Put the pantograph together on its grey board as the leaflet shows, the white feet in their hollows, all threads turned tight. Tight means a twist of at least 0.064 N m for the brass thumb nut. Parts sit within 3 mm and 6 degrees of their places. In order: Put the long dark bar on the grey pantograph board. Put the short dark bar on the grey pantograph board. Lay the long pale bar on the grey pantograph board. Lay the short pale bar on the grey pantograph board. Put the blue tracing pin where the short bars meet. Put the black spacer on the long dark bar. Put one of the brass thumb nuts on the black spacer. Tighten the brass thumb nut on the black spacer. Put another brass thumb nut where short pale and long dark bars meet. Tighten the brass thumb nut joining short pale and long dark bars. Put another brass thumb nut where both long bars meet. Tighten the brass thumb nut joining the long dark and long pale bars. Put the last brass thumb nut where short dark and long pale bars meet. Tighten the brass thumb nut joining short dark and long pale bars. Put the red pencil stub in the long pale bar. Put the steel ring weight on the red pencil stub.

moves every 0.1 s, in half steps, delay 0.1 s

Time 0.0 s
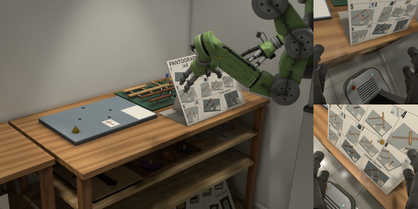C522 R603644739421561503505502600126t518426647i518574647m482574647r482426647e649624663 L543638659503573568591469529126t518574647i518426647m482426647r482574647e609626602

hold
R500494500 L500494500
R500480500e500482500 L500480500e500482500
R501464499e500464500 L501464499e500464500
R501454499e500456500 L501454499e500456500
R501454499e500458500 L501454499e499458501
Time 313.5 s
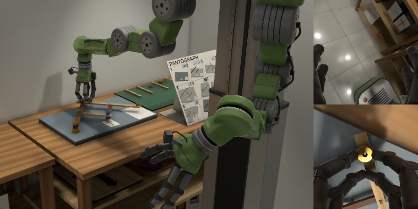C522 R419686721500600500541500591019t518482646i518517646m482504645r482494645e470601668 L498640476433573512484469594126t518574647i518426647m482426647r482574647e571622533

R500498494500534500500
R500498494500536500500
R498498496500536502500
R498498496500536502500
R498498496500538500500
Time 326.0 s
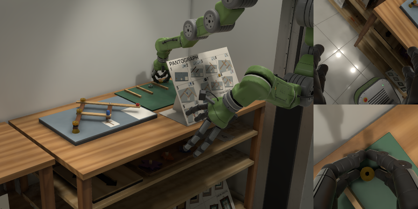C522 R507695828495588548599499512000t518495647i518508647m482522647r482483646e544606739 L526640543438573529508469595126t518574647i518426647m482426647r482574647e613618579

R502490499r500505499
R501478497
R502456499
R502440499
R502440499
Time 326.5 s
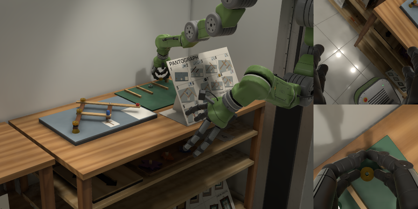C522 R506689828494588548599500512000t518496647i518508646m482521646r482483646e546607736 L526640543438573529508469595126t518574647i518426647m482426647r482574647e613618579

R502450499t500503498i500495498
R502466499500502500500
R502480499
R502490499
hold
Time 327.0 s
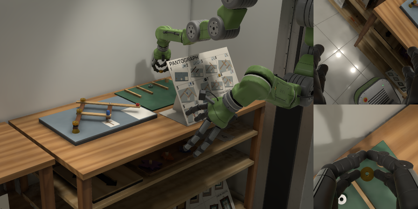C522 R506680828495587548599500511000t518496646i518508646m482521646r482483646e547606733 L526640543438573529508469595126t518574647i518426647m482426647r482574647e613618579

Ri500496498
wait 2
Rt500503499
R499496496500498500500
R492490490t500502499
R480482479500496500500
R467472467500492500500
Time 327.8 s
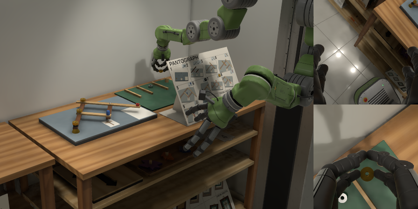C522 R505679827495588548599500512000t518496646i518508646m482521646r482483646e547606733 L526640543438573529508469595126t518574647i518426647m482426647r482574647e613618579

R454464452500488500500
R443454444500486500500
R434450438500486500500
R432450437498486501500
R435454434498484501500
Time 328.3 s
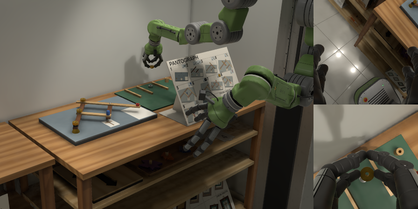C522 R491668814489587548597499523000t518495646i518508646m482521646r482483646e545606724 L526640543438573529508469595126t518574647i518426647m482426647r482574647e613618579

R435458427500482500500
R439464421500482500500
R442468416498482501500
R443474414498482501500
R443476414498482501500
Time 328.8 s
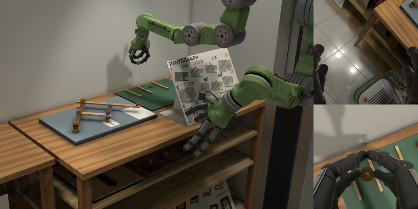C522 R473658794482587545593500538000t518495646i518508646m482521646r482483646e542605714 L526640543438573529508469595126t518574647i518426647m482426647r482574647e613618579

R447482413498482501500
R450488409500482500500
R455496406500482500500
R461502404498482501500i500497499
R462506401498482501500
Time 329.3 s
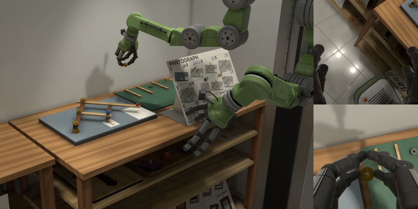C522 R458655770475587542585499553000t518495646i518508646m482521646r482483646e540606704 L526640543438573529508469595126t518574647i518426647m482426647r482574647e613618579

R466512402498480501500
R471518404500480500500
R478526404500482500500
R481534403498482501500
R482536405498482501500
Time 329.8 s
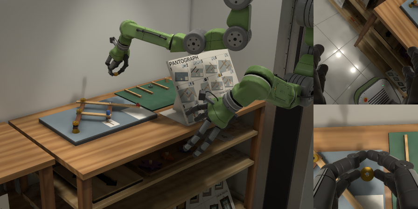C522 R448659743468587537574499567000t518495646i518508646m482521646r482483646e541609694 L526640543438573529508469595126t518574647i518426647m482426647r482574647e613618579

R486538416499484503500
R491542431499486503500
R495544453500490500500
R498544475500494500500
R501536489
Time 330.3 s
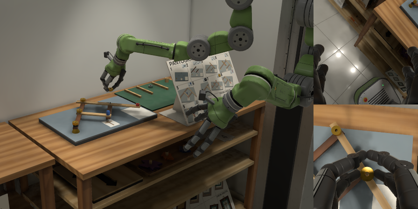C522 R444671722463587532564500577000t518495646i518508646m482521646r482483646e543613687 L526640542438573529508469595126t518574647i518426647m482426647r482574647e613618579

R501522497
R502510499
hold
hold
R502498499
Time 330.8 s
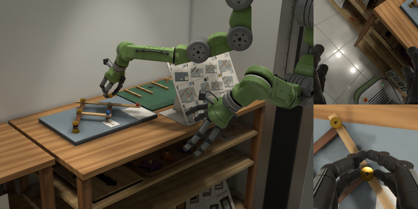C522 R444677720462587531563500577000t518495646i518508646m482521646r482483646e543615687 L526640543438573529508469595126t518574647i518426647m482426647r482574647e613618579

hold
R502502499
R502510499
R502516499
R504518499
R504516501
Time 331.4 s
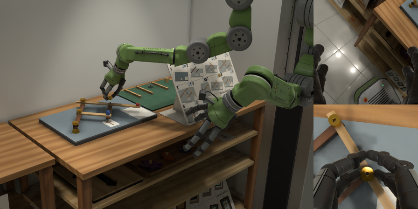C522 R444680720462587531564500577000t518495646i518508646m482521646r482483646e543616687 L526640542438573529508469595126t518574647i518426647m482426647r482574647e613618579

R503514501
R502512499
R502508499
hold
R502500499
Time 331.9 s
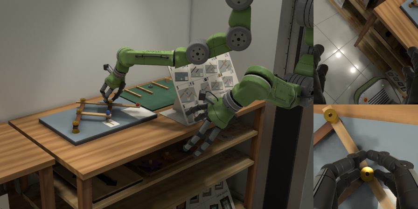C522 R444683720462587531563500577000t518495646i518508646m482521646r482484646e543617687 L526640542438573529508469595126t518574647i518426647m482426647r482574647e613618579

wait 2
Rt500500499i500498499m500495499r500504499
Rt500491500i500507500m500499500r500499500
Rt500481500i500516500m500503500r500493500
Rt500480500i500518500m500504500r500492500
Rt500486500m500504500r500492500
Ri500506500r500496500
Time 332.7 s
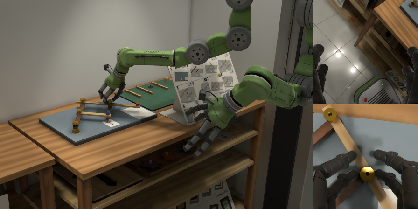C522 R444684720462587531563500577030t518477646i518523646m482523646r482478646e543617687 L526640542438573529508469595126t518574647i518426647m482426647r482574647e613618579

Rt500499500
hold
R503498501
Rt500501500i500499500
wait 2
R502488499
R502478499
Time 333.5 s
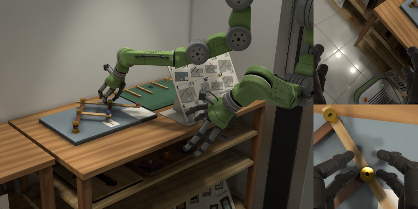C522 R444683720462587531563500577034t518475646i518525646m482525646r482475646e543617687 L526640542438573529508469595126t518574647i518426647m482426647r482574647e613618579

R502470499
R502470499499498496500
R504478499497488486500
R504486499496474476500
R504492501495456468500
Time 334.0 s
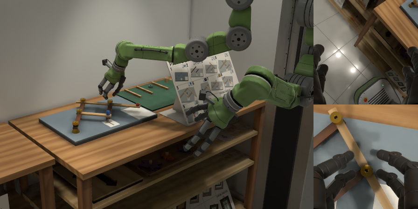C522 R444677720466590527558497581034t518475646i518525646m482525646r482475646e542614688 L526640542438573529508469595126t518574647i518426647m482426647r482574647e613618579

R506498500495442461500
R506498498494426458500
R506498498495412460500
R506498498492406465500
R506498500490404472500
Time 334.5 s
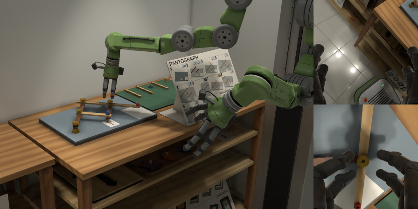C522 R446678719490599509492491599034t518475646i518525646m482525646r482475646e528605693 L526640543438573529508469595126t518574647i518426647m482426647r482574647e613618579

R506496500492404482500
R506498498494404489500
R504496499498404494500
R502496499500404500500
R502498499500404500500
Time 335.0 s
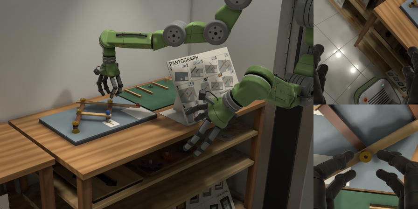C522 R447677719500600500416500554034t518475646i518525646m482525646r482475646e520601697 L526640543438573529508469595126t518574647i518426647m482426647r482574647e613618579

R502498499500404500500
R502498499500404500500
R502498499500404500500
R504498499500404500500
R502498499500404500500
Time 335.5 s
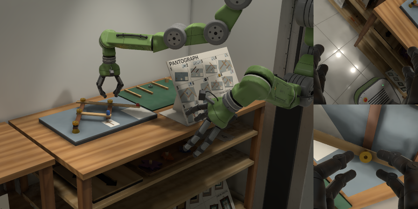C522 R447678719500600500406500466034t518475646i518525646m482525646r482475646e520604697 L526640543438573529508469595126t518574647i518426647m482426647r482574647e613618579

R502498499500404500500
R502496499500402500500
R504498499500404500500
R502498499500404500500
R504498499500404500500
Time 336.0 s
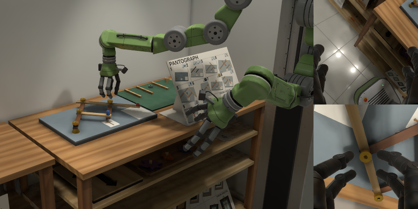C522 R447678719500600500470500405034t518475646i518525646m482525646r482475646e521607697 L526640543438573529508469595126t518574647i518426647m482426647r482574647e613618579

R502498499500404500500
R504504499500404500500
R502506499500404500500
R502512499500404500500
R502516499500408500500
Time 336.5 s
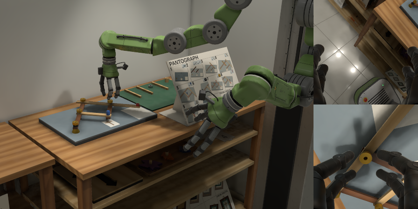C522 R447679719500600500558500418034t518475646i518525646m482525646r482475646e521609697 L526640543438573529508469595126t518574647i518426647m482426647r482574647e613618579

R504520499501420502500
R502518499501438502500t500502500i500498500m500497500r500502500
R503514501500460500500t500504500i500496500m500495500r500504500
R503508501500478500500r500504500
R504504499t500504500i500496500m500496500r500504500
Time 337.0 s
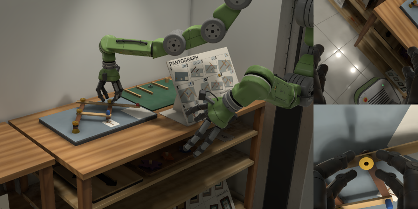C522 R447684719501600500593500464029t518477646i518523646m482522646r482477646e520611697 L526640543438573529508469595126t518574647i518426647m482426647r482574647e613618579

Rt500501500
R504498499501500502500t500506498i500490497m500490497r500510497
Rt501500500i500499500m500499500r500501500e499508498
R502498499t500506498i500492497m500491497r500508497
Rt500499502i500503502m500504502r500497502
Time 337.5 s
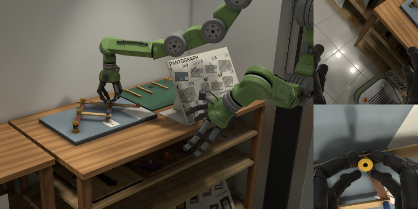C522 R447685719500600500594500466018t519482645i518516645m482516645r482484645e521612697 L526640543438573529508469595126t518574647i518426647m482426647r482574647e613618579

Rt500502500i500497500m500497500r500503500
Rt500497502i500505502m500505502r500495502
Rt500501501i500500501m500499501r500501501
Rt500504501i500498501m500497501r500503501
Rt500505500
Rt500506500i500495500m500494500r500505500
Rt500506500i500495500m500494500r500506500
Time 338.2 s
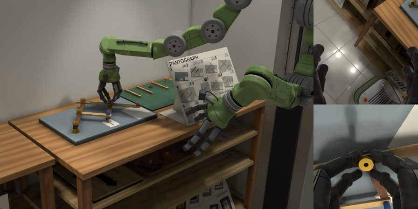C522 R447685719500600500594500466012t518486647i518514647m482513647r482487647e521612697 L526640543438573529508469595126t518574647i518426647m482426647r482574647e613618579

Rt500506500i500495500m500494500
R502498499t500506500i500495500m500494500r500506500
Rt500505500i500495500r500506500
R502498499500504500500i500495500
R502498499500522500500t500506497i500492497m500490496r500509496
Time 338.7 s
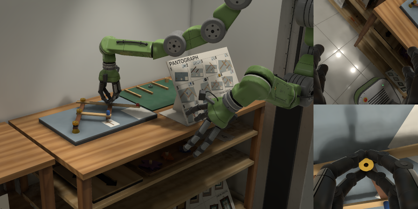C522 R447685719500600500594500466000t518494647i518508647m482507648r482493647e520612697 L526640543438573529508469595126t518574647i518426647m482426647r482574647e613618579

R504498499500548500500t500513493i500483491m500480490r500518490
R504498499500576500500t500518490i500476486m500474485r500524485
R502498499500598500500t500526484i500465476m500463474r500535475
R502498499500606500500
R502496499501608502500
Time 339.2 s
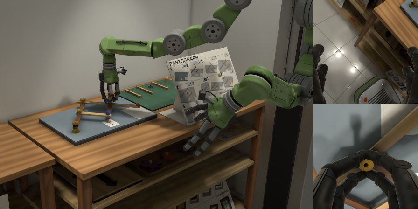C522 R447685719500600500555500416000t519497646i518506646m482505647r482496646e520610697 L526640543438573529508469595126t518574647i518426647m482426647r482574647e613618579

R502496499501610502500
R502496499500610500500
R502496499500608500500
R502498499500610500500
R504498499500610500500
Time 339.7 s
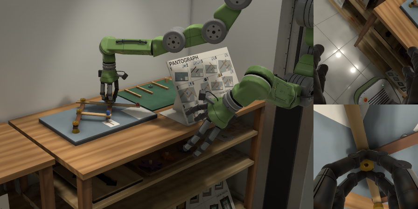C522 R447685719500600500456500410000t519497646i518506646m482505647r482496646e520608697 L526640543438573529508469595126t518574647i518426647m482426647r482574647e613618579

R504496499500608500500
R504498499501608502500
R502498499501610502500
R502496499500610500500
R502496499500608500500
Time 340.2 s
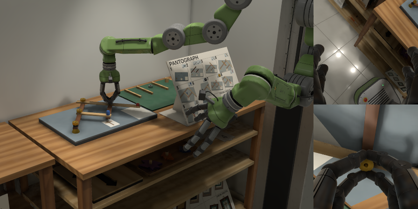C522 R447685719500600500400500493000t519497646i518506646m482505647r482496646e519604698 L526640543438573529508469595126t518574647i518426647m482426647r482574647e613618579

R502496499501608502500
R502496499501608502500
R504496499500608500500
R502496499500610500500
R502498499501610502500
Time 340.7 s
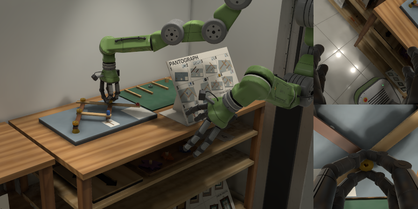C522 R447685718501600500443500582000t519497646i518506646m482505647r482496646e518600698 L526640543438573529508469595126t518574647i518426647m482426647r482574647e613618579

R502496499501610502500
R504496501500610500500
R503496501500606500500
R502496499501586502500
R502496499501562502500t500524485i500466477r500534477
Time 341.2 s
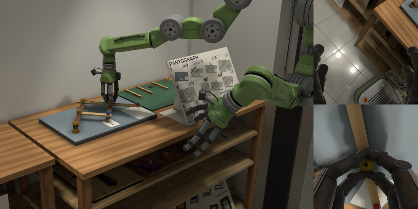C522 R447685719500600500539500592000t519497646i518506646m482505647r482496646e516595699 L526640543438573529508469595126t518574647i518426647m482426647r482574647e613618579

R504498499500534500500t500516490i500475485m500474484r500524485
Rt500500497i500494496m500495495r500504496
Rt500488500i500509500m500510499r500489500
Rt500488501i500511501m500512500r500488501
Rm500510501
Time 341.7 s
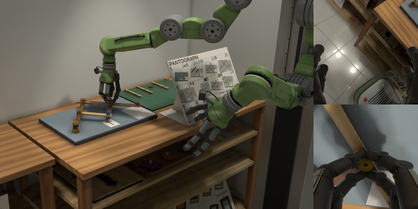C522 R447685719500600500558500582002t519490645i518508645m482509645r482492645e516595698 L526640543438573529508469595126t518574647i518426647m482426647r482574647e613618579

Rm500506501r500494501
hold
R504498499500498500500
R502496499500484500500
R502496499500466500500
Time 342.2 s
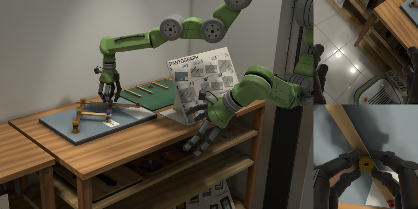C522 R447685719500600500556500583017t519484647i518517647m482517646r482483647e516595698 L526640543438573529508469595126t518574647i518426647m482426647r482574647e613618579

R502496499500436500500
R504496499500412500500
R504496499500400500500
R502498499500398500500
R502498499500398500500
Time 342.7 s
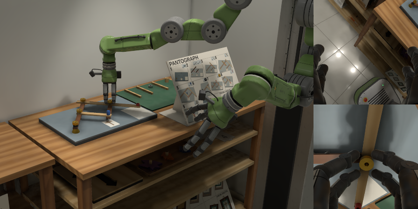C522 R447684718501600500486500599017t519484647i518517647m482517646r482483647e517597698 L526640543438573529508469595126t518574647i518426647m482426647r482574647e613618579

R502498499500398500500
R502498499498398501500
R504498499498398501500
R504498501500398500500
R503498501500400500500
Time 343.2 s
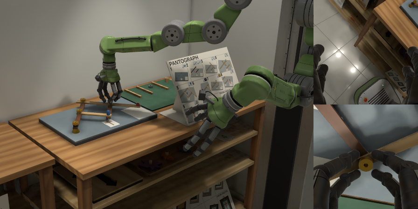C522 R447685718500600500410500544017t519484647i518517647m482517646r482483647e518601698 L526640543438573529508469595126t518574647i518426647m482426647r482574647e613618579

R502496499500400500500
R502498499500398500500
R502498499500398500500
R504498499500400500500
R504498499500398500500
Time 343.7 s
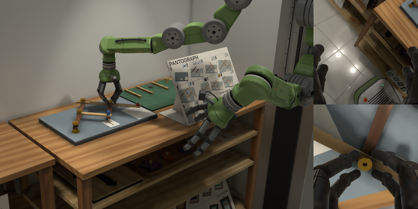C522 R447684719500600500412500452017t519484647i518517647m482517646r482483647e519604698 L526640543438573529508469595126t518574647i518426647m482426647r482574647e613618579

R504498499500398500500
R502496499500398500500
R502498499500398500500
R502498499500398500500
R502498499500398500500
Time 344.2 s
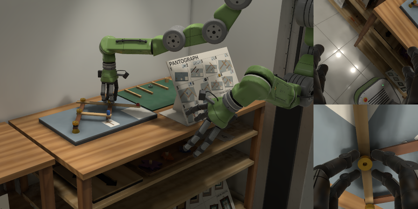C522 R447685719500600500490500400017t519484647i518517647m482517646r482483647e520607698 L526640543438573529508469595126t518574647i518426647m482426647r482574647e613618579

R504498499500400500500
R504496499500398500500
R502498499500398500500
R502498499500402500500
R502498499500420500500
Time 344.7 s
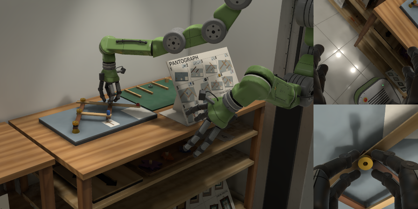C522 R447685719501600500576500435017t519484647i518517647m482517646r482483647e520609697 L526640543438573529508469595126t518574647i518426647m482426647r482574647e613618579

R502496499501442502500
R502496499501470502500
R504498499500490500500
hold
hold
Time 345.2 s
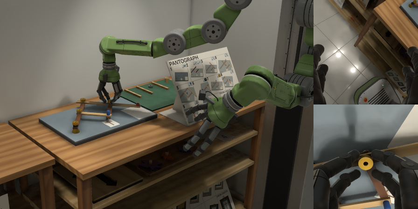C522 R447685718500600500594500467017t519484647i518517647m482517646r482483647e520610697 L526640543438573529508469595126t518574647i518426647m482426647r482574647e613618579

R503500501
Rt500504500i500497500m500498500r500503500
R503500501t500506500i500495500m500495500r500505500
Ri500495500r500505500
Rt500506500i500494500m500495500r500505500
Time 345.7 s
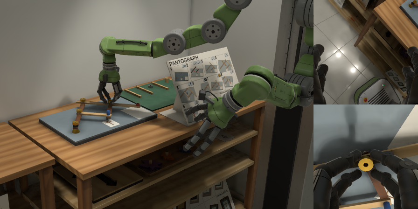C522 R447685719500600500594500467010t519488647i518514647m482514647r482486647e520610697 L526640543438573529508469595126t518574647i518426647m482426647r482574647e613618579

Rt500506500i500494500m500495500r500505500
Rt500506500i500494500m500495500r500505500
R502496499500504500500i500494500m500495500r500505500
R502496499500524500500m500495500r500505500
R502498499500548500500t500506497i500492496m500494497r500506497
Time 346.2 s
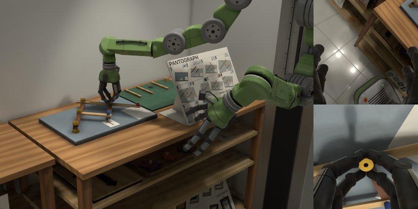C522 R447685719500600500593500463000t519494647i518508648m482508647r482492647e520610698 L526640543438573529508469595126t518574647i518426647m482426647r482574647e613618579

R504498499501576502500t500512494i500484492m500486493r500515493
R504498499501598502500t500514493i500481490m500483491r500517491
R504498499500608500500t500517491i500476487m500478488r500522488
R502498499500610500500t499519490i500473484m500475486r500524486
R502496499500610500500t499521488i500470481m500472483r500527483
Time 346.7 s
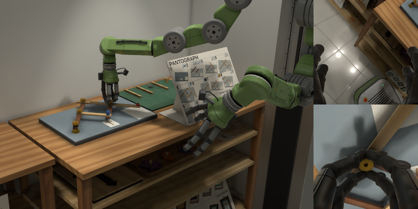C522 R447685719500600500536500407000t519496647i518506647m482506646r482495646e520608697 L526640543438573529508469595126t518574647i518426647m482426647r482574647e613618579

R504496499500608500500t499523486i500467478m500469480r500530480
R502496499500610500500t500525484i500464475m500467477r500533477
R502498499501610502500
R502498499501610502500
R504496499500608500500
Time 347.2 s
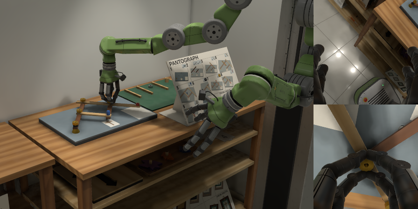C522 R447685719500600501438501422000t519496646i518506647m482505646r482496646e519605698 L526640543438573529508469595126t518574647i518426647m482426647r482574647e613618579

R502496499500608500500
R502498499501608502500e500500500
R504498501501610502500e502508499
R504496501500610500500
R502496499498608501500e496500501 Le499498498
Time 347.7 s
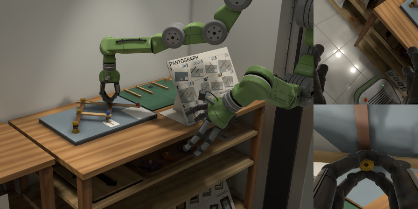C522 R447685719500600501401500514000t519496646i518506647m482505646r482496646e519603698 L526640543438573529508469595126t518574647i518426647m482426647r482574647e613619579

R502496499501610502500
R502498499500610500500
R502496499500608500500
R503496501501608502500
R502496499501610502500
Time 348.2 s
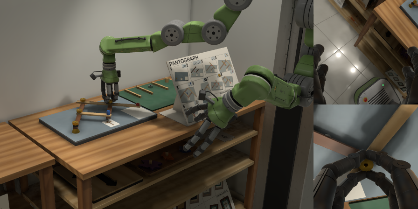C522 R447685719500600500461500592000t519496646i518506647m482505646r482496646e518601698 L526640543438573529508469595126t518574647i518426647m482426647r482574647e613618579

R502496499500610500500
R502496499500604500500
R503496501500586500500
R504496501500562500500i500465476m500468478r500532478
R504496499501534502500t500516490i500474484m500477486r500523486
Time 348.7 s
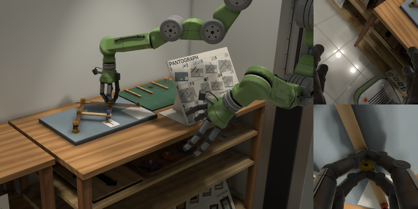C522 R447685719500600500549500587000t519496646i518506647m482505646r482496646e517596699 L526640543438573529508469595126t518574647i518426647m482426647r482574647e613618579

Rt500500497i500494495m500496496r500504496e514554493
Rt500488500i500509500m500510501r500489501e511552494
Rt499488500i500512500m500511501r500488501
hold
R502498499t500496501
